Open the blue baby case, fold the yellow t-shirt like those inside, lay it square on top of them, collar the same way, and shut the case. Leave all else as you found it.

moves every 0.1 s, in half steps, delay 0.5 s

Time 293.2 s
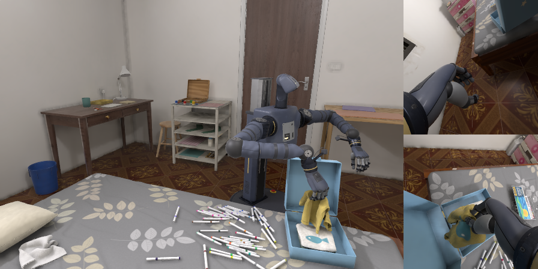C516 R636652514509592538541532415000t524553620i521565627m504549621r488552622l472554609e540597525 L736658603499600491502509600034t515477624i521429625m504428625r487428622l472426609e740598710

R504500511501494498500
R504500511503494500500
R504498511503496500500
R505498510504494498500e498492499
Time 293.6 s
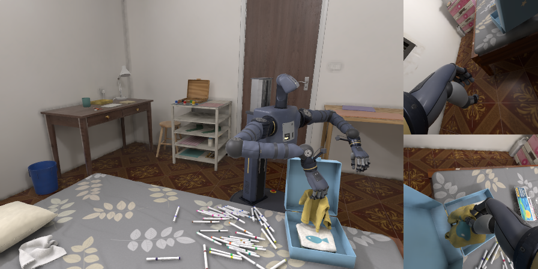C516 R636652517508591540544533416000t524553620i521565627m504549621r488552622l472554609e540598525 L736658603499600491502509600034t515477624i521429625m504428625r487428622l472426609e740598710

R504498511503494497500
R503500508501494498500
R503500508504492498500
R502500507504490498500
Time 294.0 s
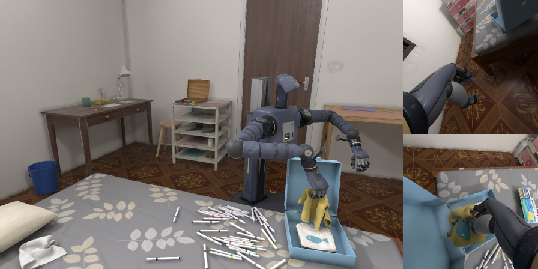C516 R637652519507591541547534419000t524553620i521565627m504549621r488552622l472554609e541598525 L736658603499600491502509600034t515477624i521429625m504428625r487428622l472426609e740598710

R502502504504492498500
R502504501504496498500
R500508500503498500500
R498510499
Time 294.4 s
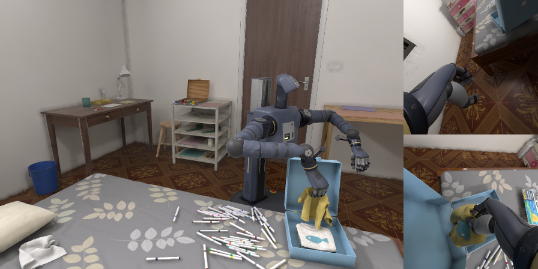C516 R638652521506590543551534421000t524553620i521565627m504549621r488552622l472554609e541597525 L736658603499600491502509600034t515477624i521429625m504428625r487428622l472426609e740598710

R498512499
R500512500
R500512500
R498510499501500498500
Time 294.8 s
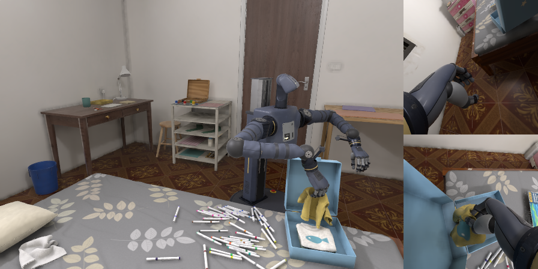C516 R638652522505588546555536425000t524553620i521565627m504549621r488552622l472554609e541597525 L736658603499600491502509600034t515477624i521429625m504428625r487428622l472426609e740598710

R498510499
R500510497
R500510494502500501500
R498510493502502501500
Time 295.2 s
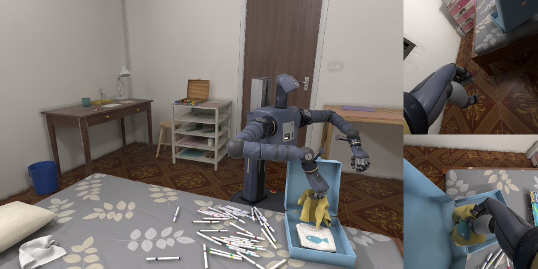C516 R638655522505588547556536425000t524553620i521565627m504549621r488552622l472554609e541598525 L736658603499600491502509600034t515477624i521429625m504428625r487428622l472426609e740598710

R498508493
R497506492
R498506490
R498506490
